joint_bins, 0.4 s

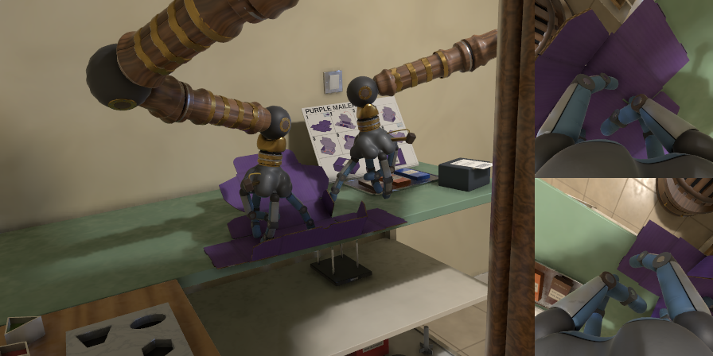R joints 42 75 -108 102 70 -85 -8, 619 -200 919, -5 -16 -99, 29 94 -17, 87, tips 0 34 122, 27 0 179, -8 141 159, -27 0 179. L joints 38 73 -113 102 63 -84 -22, 613 179 878, 2 21 -98, 6 98 21, 86, tips 0 -35 122, 28 0 179, 0 -140 160, -28 0 179. Torso joints 464. Base. Camera -370 563 1299, 89 -38 -25, -41 -91 -9

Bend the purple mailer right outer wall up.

172 128 116 157 118 143 125 113 128 128 128 128 128 128 133 128 128 128 128 128 128 128 128 128 128 128 128 91 128 128 128 128 128 128 128 127 128 128 128 128 128 128 128 128
